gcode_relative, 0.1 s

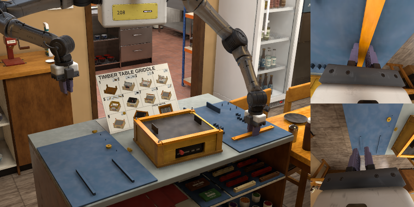R 341 -339 331, 0 0 -100, -41 91 0, 15. L 330 521 21, 1 0 -100, 96 27 1, 21. Base. Camera 1774 -363 846, -89 24 -38, 26 97 0

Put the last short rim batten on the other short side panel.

T2 G91 G1 X0.0 Y0.0 Z3.0 A0.0 B0.0 C0.0 S0.0
